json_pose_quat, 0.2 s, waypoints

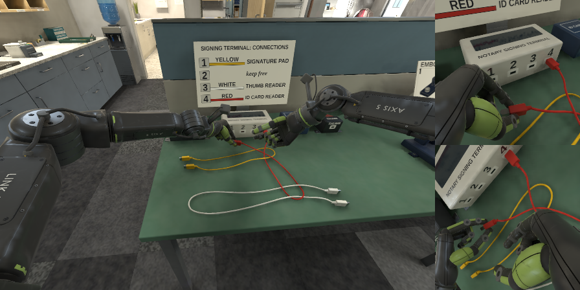R 573 -78 126, -7 94 -34, 49 -26 -83, 16, tips 15 25 124, 15 68 125, 7 44 74, -10 40 66, -21 39 59. L 631 -8 47, 4 -61 -79, -100 -1 -4, 2, tips 15 -34 124, 16 -58 126, 7 -44 67, -10 -40 60, -21 -39 54. Base. Head 5 39. Camera 109 7 451, 77 7 -63, 9 -100 0
{"right": {"position": [0.573, -0.078, 0.126], "rotation": [0.564, -0.785, -0.229, -0.118], "gripper": 0.016, "thumb": [0.015, 0.025, 0.124], "index": [0.015, 0.068, 0.125], "middle": [0.007, 0.044, 0.074], "ring": [-0.010, 0.040, 0.066], "little": [-0.021, 0.039, 0.059]}, "left": {"position": [0.631, -0.008, 0.047], "rotation": [0.213, 0.670, -0.669, 0.241], "gripper": 0.002, "thumb": [0.015, -0.034, 0.124], "index": [0.016, -0.058, 0.126], "middle": [0.007, -0.044, 0.067], "ring": [-0.010, -0.040, 0.060], "little": [-0.021, -0.039, 0.054]}, "base": [0.000, 0.000, 0.000], "head": [0.093, 0.681]}

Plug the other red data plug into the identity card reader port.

{"right": {"index": [0.015, 0.069, 0.125], "ring": [-0.010, 0.041, 0.065]}, "left": {"position": [0.619, -0.007, 0.066], "rotation": [0.193, 0.625, -0.706, 0.272], "gripper": 0.000, "thumb": [0.016, -0.042, 0.122], "index": [0.017, -0.052, 0.124], "middle": [0.007, -0.045, 0.065], "ring": [-0.010, -0.041, 0.059], "little": [-0.021, -0.040, 0.053]}, "head": [0.092, 0.681]}
